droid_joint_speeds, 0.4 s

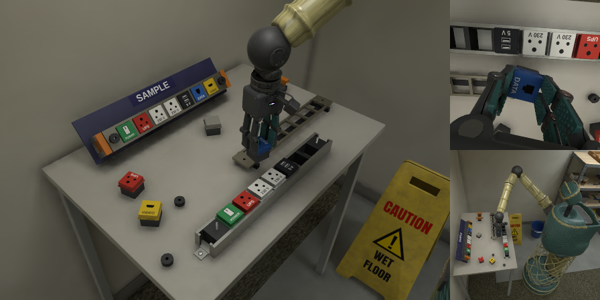R joints 135 37 33 122 -68 -53 77, 621 -196 971, 0 1 -100, 31 95 1, 42. Torso joints 654. Base. Camera 278 399 1523, 45 -61 -65, -79 -61 2

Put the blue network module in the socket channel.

[0.35, 0.02, -0.46, 0.23, 0.06, 0.22, 1.76, 0.67, -0.002, 0.000, 0.000, 0.000]
